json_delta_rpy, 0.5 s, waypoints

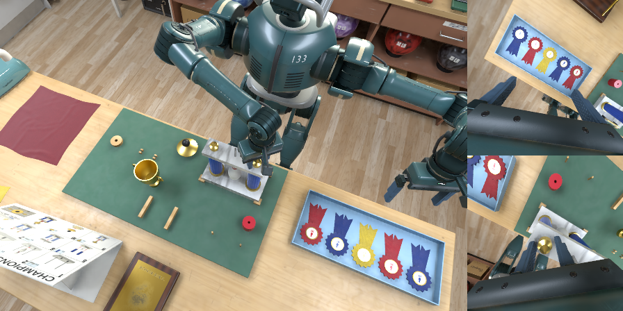R 416 59 225, 0 0 -100, 69 -72 0, 37. L 382 463 295, 20 7 -98, 34 -94 1, 110. Base. Camera 771 136 984, -41 -18 -90, -41 91 1

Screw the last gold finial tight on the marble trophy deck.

{"right": {"position": {"x": -0.1, "y": -0.1, "z": -0.8}, "rotation": {"roll": 0.0, "pitch": 0.0, "yaw": 62.3}}, "left": {"position": {"x": 0.1, "y": -0.1, "z": -0.1}}, "base": {"forward": 0.1, "left": 0.0, "turn_left": 0.0}}
